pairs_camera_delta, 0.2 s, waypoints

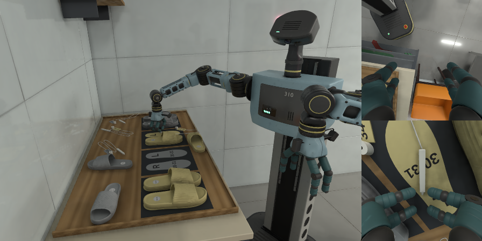R -133 68 1439, 3 93 36, -36 35 -86, 18, tips 19 -17 109, 19 17 109, -19 17 109, -19 -17 109. L 337 157 662, 3 93 36, 32 34 -89, 96, tips 19 56 131, 19 -56 131, -19 -57 131, -19 56 131. Base. Camera 599, -3 -93 -37

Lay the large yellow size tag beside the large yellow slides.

R: position x=+0 y=+9 z=+3 rotation rx=+0.0 ry=-0.1 rz=-0.3 grip=+1 thumb thumb_x=+0 thumb_y=+0 thumb_z=+0 index index_x=+0 index_y=+0 index_z=+0 middle middle_x=+0 middle_y=+0 middle_z=+0 ring ring_x=+0 ring_y=+0 ring_z=+0 | L: position x=+0 y=+0 z=+0 rotation rx=-0.1 ry=+0.0 rz=-0.1 grip=-1 thumb thumb_x=+0 thumb_y=+1 thumb_z=+0 index index_x=+0 index_y=+0 index_z=+0 middle middle_x=+0 middle_y=-1 middle_z=+0 | base forward=+0 left=+0 turn_left=+0.0
